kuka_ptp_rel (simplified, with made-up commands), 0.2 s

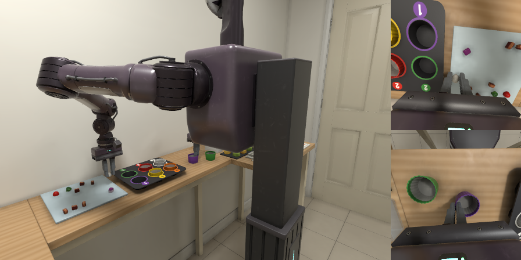R joints 96 55 -118 103 -63 1 135, 452 -266 42, 0 7 -100, -2 100 7, 3. L joints 97 35 -117 87 -67 7 140, 526 199 65, 0 0 -100, 3 100 0, 17. Torso joints 791. Base. Camera -316 565 442, 66 -71 -23, -74 -68 -2

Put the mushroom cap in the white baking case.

R: PTP_REL {A1 -0.11, A2 -0.08, A3 -0.03, A4 -0.11, A5 0.10, A6 -0.03, A7 -0.03}
R: GRIP(0.1)
L: PTP_REL {A1 0.16, A2 -5.77, A3 2.59, A4 -0.69, A5 -2.17, A6 0.70, A7 5.08}
L: GRIP(16.2)
